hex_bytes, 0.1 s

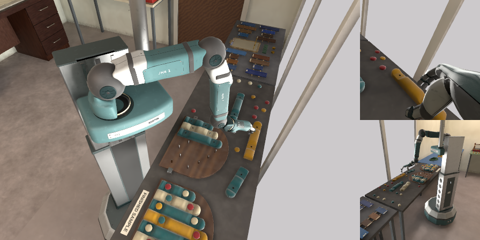R 342 909 750, 21 92 32, 98 -20 -7, 57, tips 15 11 125, 21 83 125, 4 83 125. Base. Camera 997, 2 74 67, 100 -2 0

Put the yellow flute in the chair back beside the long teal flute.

8088D98567ED8B890E67E800800800800800800800800800800800800
